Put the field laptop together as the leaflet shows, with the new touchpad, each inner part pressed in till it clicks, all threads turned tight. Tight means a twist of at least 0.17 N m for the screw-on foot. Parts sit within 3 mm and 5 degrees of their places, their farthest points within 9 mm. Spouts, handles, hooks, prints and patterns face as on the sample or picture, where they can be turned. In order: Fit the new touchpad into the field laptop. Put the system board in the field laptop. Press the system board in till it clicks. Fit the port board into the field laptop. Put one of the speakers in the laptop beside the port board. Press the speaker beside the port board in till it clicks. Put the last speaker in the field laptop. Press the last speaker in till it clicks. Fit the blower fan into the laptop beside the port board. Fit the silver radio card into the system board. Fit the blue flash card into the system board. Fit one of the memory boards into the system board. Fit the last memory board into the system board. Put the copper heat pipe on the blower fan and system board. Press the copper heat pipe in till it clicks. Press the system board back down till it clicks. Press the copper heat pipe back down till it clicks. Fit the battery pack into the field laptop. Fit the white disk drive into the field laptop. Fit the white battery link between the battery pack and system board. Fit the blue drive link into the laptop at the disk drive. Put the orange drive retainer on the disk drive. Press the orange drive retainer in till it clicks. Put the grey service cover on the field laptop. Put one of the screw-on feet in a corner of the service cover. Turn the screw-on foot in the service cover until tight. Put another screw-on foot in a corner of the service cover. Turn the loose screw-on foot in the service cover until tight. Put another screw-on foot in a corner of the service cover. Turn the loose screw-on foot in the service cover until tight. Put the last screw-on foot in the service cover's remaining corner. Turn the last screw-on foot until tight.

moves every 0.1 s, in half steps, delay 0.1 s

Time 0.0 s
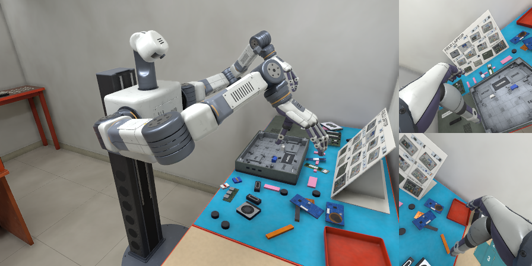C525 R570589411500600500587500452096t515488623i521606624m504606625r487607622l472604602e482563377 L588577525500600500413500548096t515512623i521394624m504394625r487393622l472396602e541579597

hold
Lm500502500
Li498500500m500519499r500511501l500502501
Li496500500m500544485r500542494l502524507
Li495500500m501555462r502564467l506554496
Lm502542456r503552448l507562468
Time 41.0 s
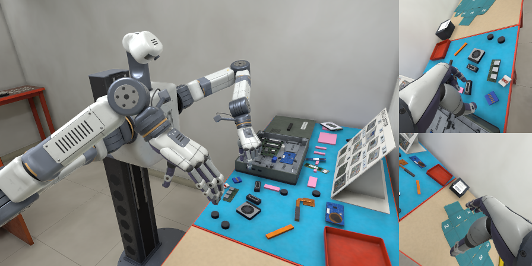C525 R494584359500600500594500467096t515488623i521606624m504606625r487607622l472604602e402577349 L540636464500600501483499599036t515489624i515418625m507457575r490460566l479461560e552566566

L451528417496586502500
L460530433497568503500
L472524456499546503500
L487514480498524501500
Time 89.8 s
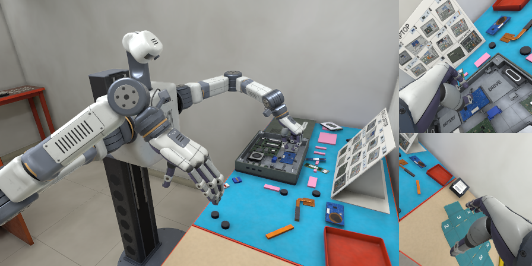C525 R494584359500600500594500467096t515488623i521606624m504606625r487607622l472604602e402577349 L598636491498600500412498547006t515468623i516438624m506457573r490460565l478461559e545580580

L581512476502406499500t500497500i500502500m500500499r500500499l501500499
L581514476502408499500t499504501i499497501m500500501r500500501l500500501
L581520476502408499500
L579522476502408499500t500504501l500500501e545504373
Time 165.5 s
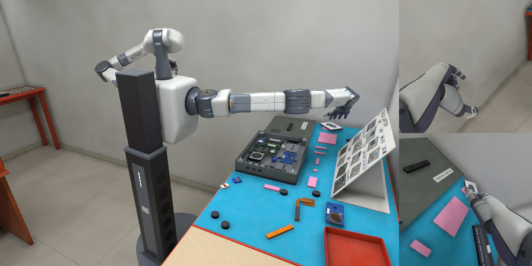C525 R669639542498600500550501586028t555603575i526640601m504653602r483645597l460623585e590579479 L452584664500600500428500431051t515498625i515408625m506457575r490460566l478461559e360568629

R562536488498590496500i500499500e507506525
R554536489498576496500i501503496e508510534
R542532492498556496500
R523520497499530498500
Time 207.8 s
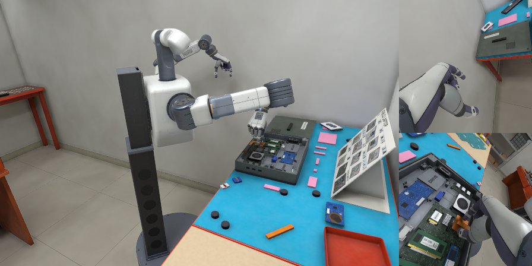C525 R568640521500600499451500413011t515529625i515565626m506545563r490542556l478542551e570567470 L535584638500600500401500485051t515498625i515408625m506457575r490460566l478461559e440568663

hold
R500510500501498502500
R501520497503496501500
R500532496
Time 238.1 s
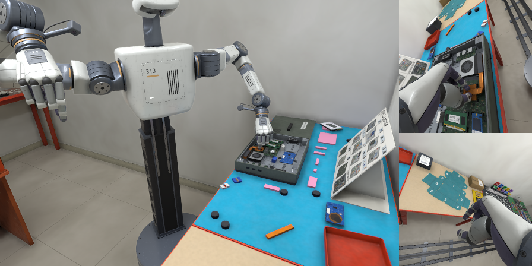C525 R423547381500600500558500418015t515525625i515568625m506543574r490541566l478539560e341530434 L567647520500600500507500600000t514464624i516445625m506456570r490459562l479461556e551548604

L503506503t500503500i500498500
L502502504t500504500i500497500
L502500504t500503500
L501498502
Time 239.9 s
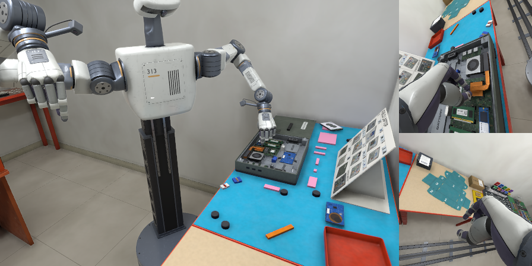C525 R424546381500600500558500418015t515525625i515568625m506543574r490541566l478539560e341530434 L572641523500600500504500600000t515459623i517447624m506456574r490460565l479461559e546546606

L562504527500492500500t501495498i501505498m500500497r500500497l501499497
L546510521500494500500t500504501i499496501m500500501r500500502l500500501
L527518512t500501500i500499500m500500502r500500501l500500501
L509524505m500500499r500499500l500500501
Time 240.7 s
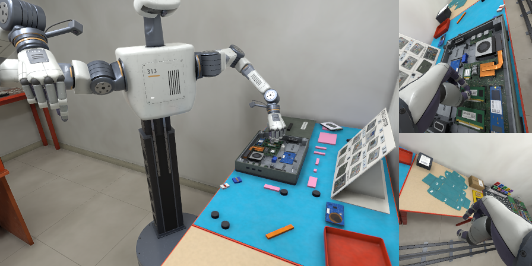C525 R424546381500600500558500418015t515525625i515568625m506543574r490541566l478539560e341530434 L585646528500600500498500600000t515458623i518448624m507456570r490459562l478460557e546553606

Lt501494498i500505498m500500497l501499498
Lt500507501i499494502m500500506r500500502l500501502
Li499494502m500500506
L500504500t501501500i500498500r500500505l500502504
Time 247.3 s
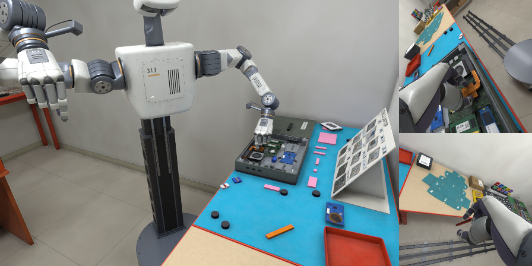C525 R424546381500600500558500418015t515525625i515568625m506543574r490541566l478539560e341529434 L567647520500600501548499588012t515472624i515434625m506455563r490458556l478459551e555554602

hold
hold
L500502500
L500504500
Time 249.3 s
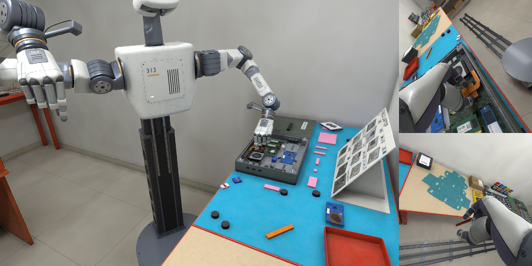C525 R423547381500600500558500418015t515525625i515568625m506543574r490541566l478539560e340529434 L567647520501600501552499585012t516473624i515435624m506455563r490457556l478459551e556554601

L501496502t499512501i500486501m500501509r500502505l501502507
L499480503t499514501i500485501r500502507l500501505
L498460501t500511500i500488500m500499506
L499442498t500504500i500497500m500500503r500500504l500500502
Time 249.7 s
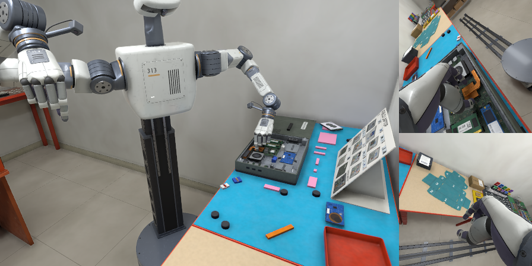C525 R424546381500600500558500418015t515525625i515568625m506543574r490541566l478539560e341529434 L567646521500600501552499585027t515482625i515424626m506457571r490460562l479460557e556553601

L499436498m500500502e474486516
L501454497e480492513
L500480500l500500501e490496507
hold
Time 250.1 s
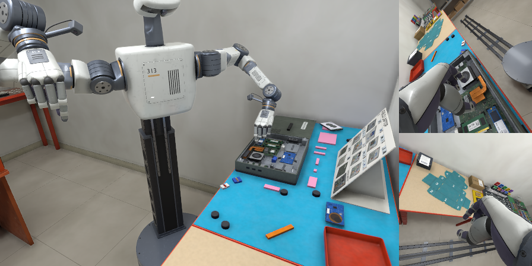C525 R424546381500600500558500418015t515525625i515568625m506543574r490541566l478539560e341530434 L567635520500600501552499585032t515486625i515421625m506456574r490460566l478460558e551550604

hold
Ll501501501
hold
L502496499500498500500
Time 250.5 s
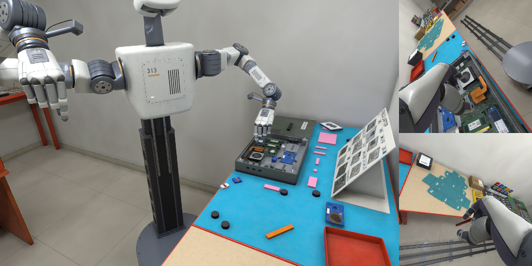C525 R424546381500600500558500418015t515525625i515568625m506543574r490541566l478539560e341529434 L567635520500600501552499585032t515486625i515421625m506456574r490460566l479461560e551550604

L518482501500490500500
L541466504501480502500
L574448509502464504500
L598436514503452507500
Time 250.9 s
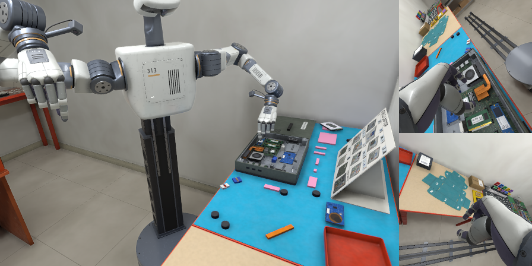C525 R424546381500600500558500418015t515525625i515568625m506543574r490541566l478539560e341529434 L572631521499600501545500590032t515486625i515421625m506456574r490460566l479461560e550549605

L614432516501444508500
L620436515501440508500e507496497
L622440514501440508500
L622442514501440506500
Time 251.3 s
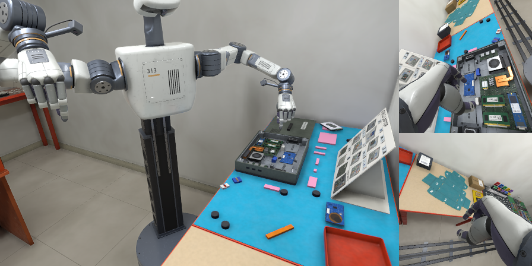C525 R424546381500600500558500418015t515525625i515568625m506543574r490541566l478539560e341530434 L596617524492600500504500600032t515486625i515421625m506456574r490460566l479461560e550548605

L623444516499438507500
L625446517499438507500
L625448517497438508500
L625448517496438506500
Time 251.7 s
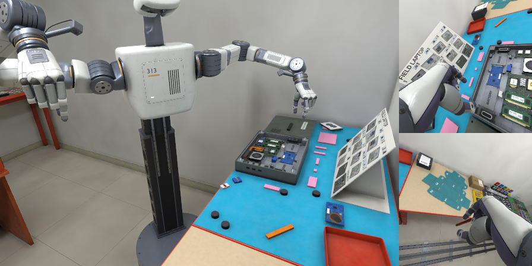C525 R424546381500600500558500418015t515525625i515568625m506543574r490541566l478539560e341530434 L620606527488599495464500593032t515486625i515421625m506456574r490460566l479461560e556544601

L624452518496436506500
L625452517496436506500
L625456517495436504500
L627458516495436504500
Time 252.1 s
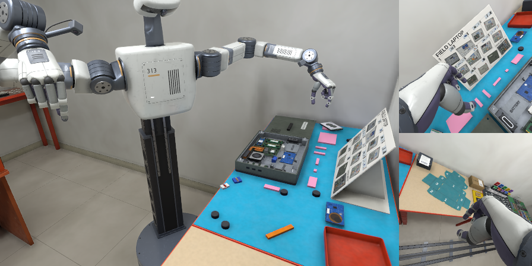C525 R424546381500600500558500418015t515525625i515568625m506543574r490541566l478539560e341530434 L641598530486598488432500574032t515486625i515421625m506456574r490460566l479461560e562541597

L628460518495434504500
L628462518495434502500
L628464518494434501500
L628468518492434501500
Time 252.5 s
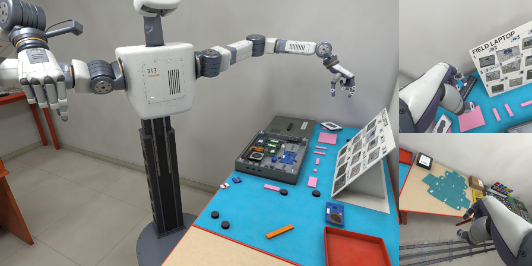C525 R424546381500600500558500418015t515525625i515568625m506543574r490541566l478539560e341530434 L668589534492597477406500533032t515486625i515421625m506456574r490460566l479461560e574538585

L630472517492434501500
L627478516493436499500
L607492514495446498500
L579504511497458499500
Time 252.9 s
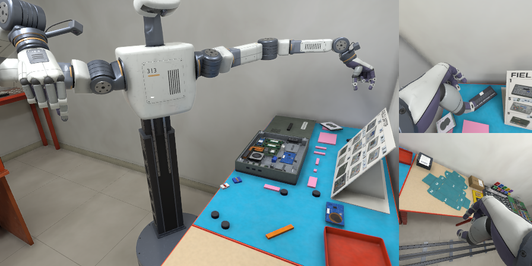C525 R424546381500600500558500418015t515525625i515568625m506543574r490541566l478539560e341530434 L690584536501595470400500497032t515486625i515421625m506456574r490460566l479461560e584541573

L543508508499476498500
hold
hold
L501500502502500499500
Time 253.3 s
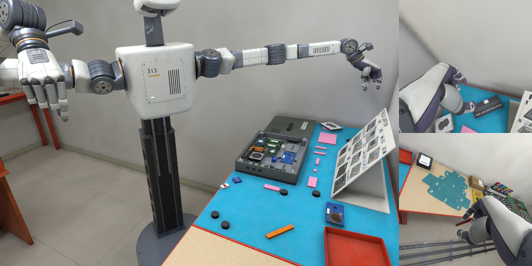C525 R424546381500600500558500418015t515525625i515568625m506543574r490541566l478539560e341530434 L698585538505595469402500482032t515486625i515421625m506456574r490460566l479461560e590546562

hold
L501502497
R502502499 L499502498
R500510500e500510500 L500508500e498510501
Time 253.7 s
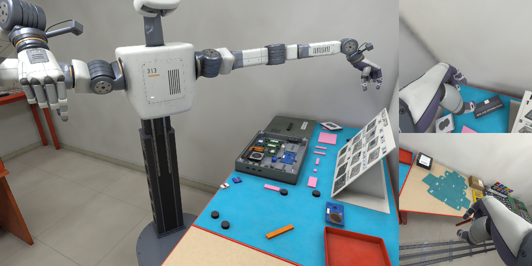C525 R424546381500600500558500418015t515525625i515568625m506543574r490541566l478539560e341530434 L698585537505595470402500482032t515486625i515421625m506456574r490460566l479461560e590546562

R498520501e500520500 L499518503e500522500
R500532500e500534500 L500532500e500534500
R502540499e500542500 L499542498e500542500
R502552499e500550500 L501552497e500548500
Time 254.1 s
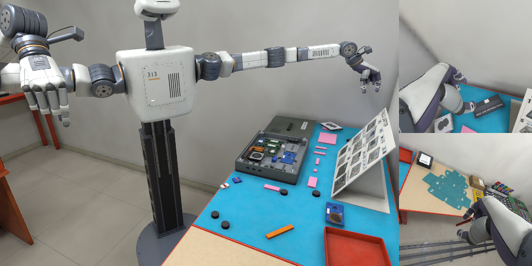C525 R424552381500600500558500418015t515525625i515568625m506543574r490541566l478539560e341535434 L698591538506595470402500482032t515486625i515421625m506456574r490460566l479461560e590552562

R500560500e498554501 L500560500e500550500
R498558501e498554501 L500558500e499548503
R498552501e498550501 L499552503e499548503
R500550500e500550500 L500548500e500548500
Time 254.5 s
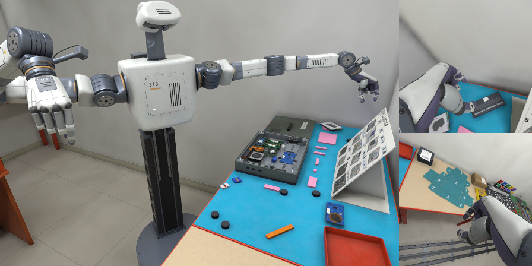C525 R424563381500600500558500418015t515525625i515568625m506543574r490541566l478539560e340545434 L698602538506595470402500482032t515486625i515421625m506456574r490460566l479461560e590561562

R500548500e500548500 L500546500e500548500
R500546500e500546500 L500548500e500548500
R500548500e500548500 L500548500e500548500
R500546500e500548500 L500546500e500548500
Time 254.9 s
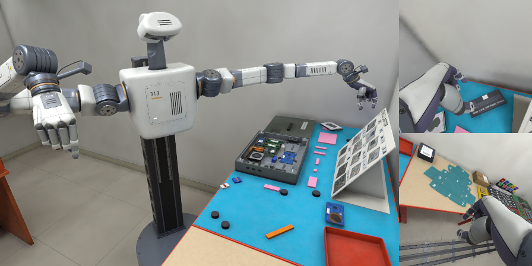C525 R424571381500600500558500418015t515525625i515568625m506543574r490541566l478539560e340552434 L698610538505595470402500482032t515486625i515421625m506456574r490460566l479461560e590568562

R500546500e500548500 L500546500e500546500
R500548500e500546500 L500548500e500546500
R500548500e500546500 L500546500e500546500
R500546500e500546500 L500546500e500546500
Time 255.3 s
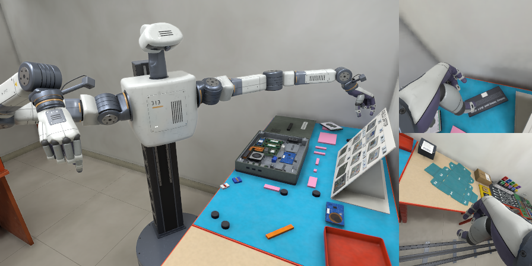C525 R424581381500600500558500418015t515525625i515568625m506543574r490541566l478539560e340564434 L698620538506595470402500482032t515486625i515421625m506456574r490460566l479461560e590580562

R500544500e500546500 L500546500e500546500
R500546500e500546500 L500546500e500546500
R500544500e500544500 L500544500e500546500
R500544500e500544500 L500544500e500546500
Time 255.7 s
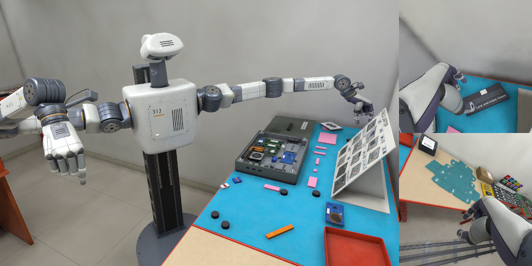C525 R424589381500600500558500418015t515525625i515568625m506543574r490541566l478539560e340570434 L698628538506595470402500482032t515486625i515421625m506456574r490460566l479461560e590586562

R500544500e500546500 L500546500e500546500
R500546500e500546500 L500546500e500548500
R500546500e500546500 L500546500e500548500
R500540500e502544499 L500538500e500546500
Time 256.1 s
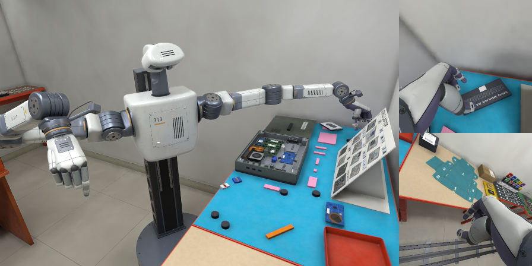C525 R424598381500600500558500418015t515525625i515568625m506543574r490541566l478539560e340579434 L698636538506595470402500482032t515486625i515421625m506456574r490460566l479461560e590595562

R500530500e502538499 L500532500e500542500
R500520500e502524499 L500520500e500530500
hold
L500502500
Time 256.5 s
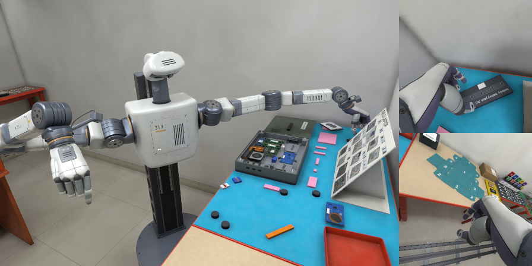C525 R424603381500600500558500418015t515525625i515568625m506543574r490541566l478539560e341586434 L698642538506595470402500482032t515486625i515421625m506456574r490460566l479461560e590603561

hold
hold
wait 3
L501502502
hold
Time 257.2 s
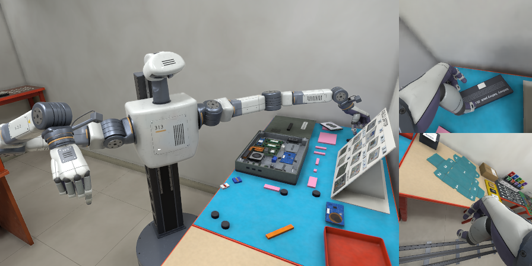C525 R424603381500600500558500418015t515525625i515568625m506543574r490541566l478539560e341586434 L698642538506595470402500482032t515486625i515421625m506456574r490460566l479461560e590603561

hold
hold
L501512488
L503524477
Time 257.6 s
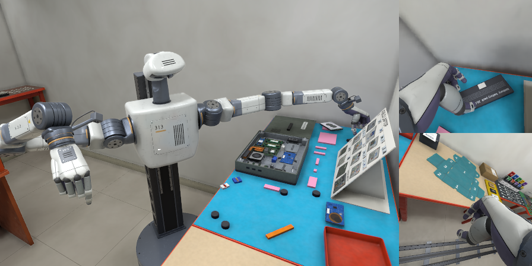C525 R424603381500600500558500418015t515525625i515568625m506543574r490541566l478539560e341586434 L698642538506595470402500482032t515486625i515421625m506456574r490460566l479461560e590603561

L507542460
L509550455
L506546464
L504534483
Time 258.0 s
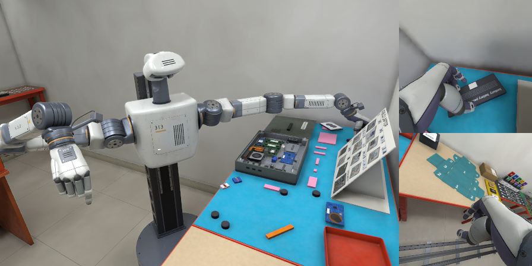C525 R424603381500600500558500418015t515525625i515568625m506543574r490541566l478539560e341586434 L699650531505595470402500482032t515486625i515421625m506456574r490460566l479461560e591605558

L501520497
L500514500
L500508500
hold
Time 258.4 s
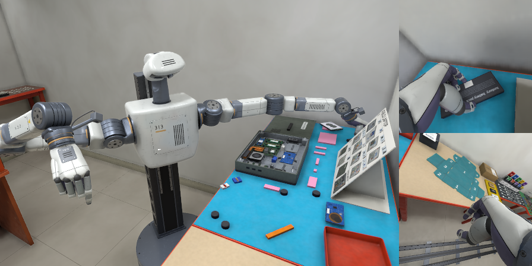C525 R424603381500600500558500418015t515525625i515568625m506543574r490541566l478539560e341586434 L699654529506595470402500482032t515486625i515421625m506456574r490460566l479461560e591607557

L500504500t500501500
Li500499500
hold
Lt500495500i500505500
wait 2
Lt500495500i500505500
Li500505500
Lt500495500i500505500
Li500505500
Lt499493499i500508499m500500499r500500499l500500499
Lt500485497i501516497m500500497r500500497l500500498
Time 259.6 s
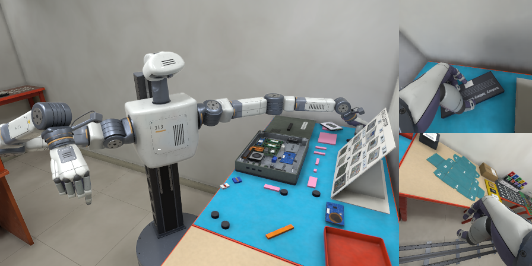C525 R424603381500600500558500418015t515525625i515568625m506543574r490541566l478539560e341586434 L699653530506595470402501482027t516482625i515424626m506456574r490460566l479461559e591607557

Lt501478495i502522495l501500497
Lm500500497r500500497
Lm500500497r500500497l501499497
Lm500500497r500500497
Lm500500497r500500497l500500498
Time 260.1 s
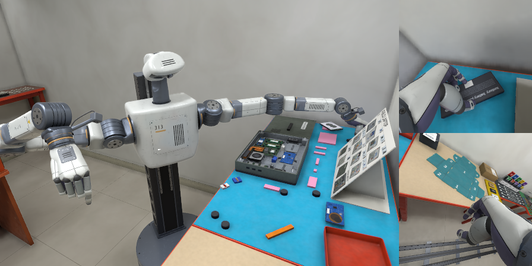C525 R424603381500600500558500418015t515525625i515568625m506543574r490541566l478539560e341586434 L699654529506595470402501482027t516482625i515424626m506456569r490460561l479460555e591607557

Lm500500497r500500497l500500498
hold
Lm500500497r500499497l500499498
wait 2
Lm500499498r499499499l500499499
hold
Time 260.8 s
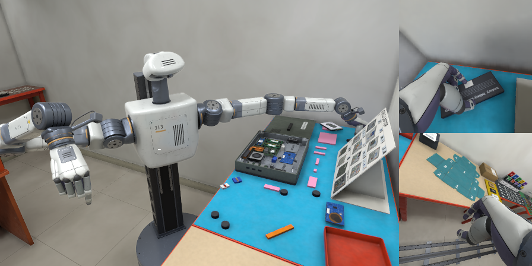C525 R424603381500600500558500418015t515525625i515568625m506543574r490541566l478539560e341586434 L699654529506595470402501482028t516482625i515424626m506455563r490458557l478459552e591607557

hold
L500498500r500499499l500499499
L498490501
L491468508501498502500
L478444520500496500500t501480495i502520495r500499499
L452440545499490498500t501478495i503522495
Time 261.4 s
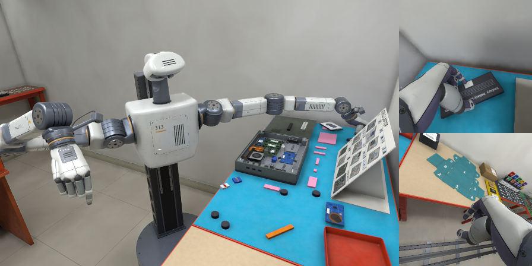C525 R424603381500600500558500418015t515525625i515568625m506543574r490541566l478539560e341586434 L699651530505595470402500482028t515482625i515424626m506455563r490458556l478458551e590604560

L428452564500486500500r500499500
L410466579500484500500e428426615
L406468580498484501500e420432602
L403472573498482501500e415438590
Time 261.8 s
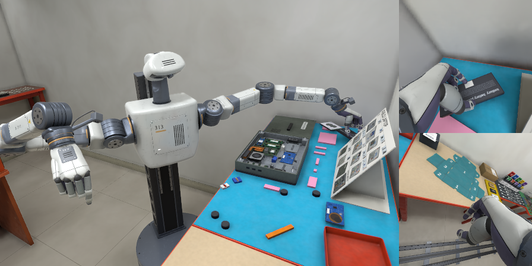C525 R424603381500600500558500418015t515525625i515568625m506543574r490541566l478539560e341587434 L685642542509595471404501473028t515482625i516424626m506455563r490457556l478458551e577591581

L401472563499478503500e413438575
L402476541499468503500e424442555
L410480520500458500500
L414486498500452500500
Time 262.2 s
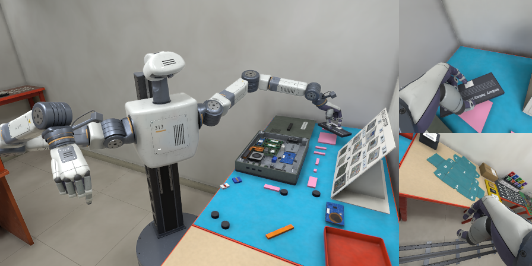C525 R424603381500600500558500418015t515525625i515568625m506543574r490541566l478539560e341586434 L669638553513595472409500459028t515482625i516424626m506455563r490457556l478458551e565582591

L412490488500448500500
L410490485501448502500
L410490485501448502500
L415488485501448502500
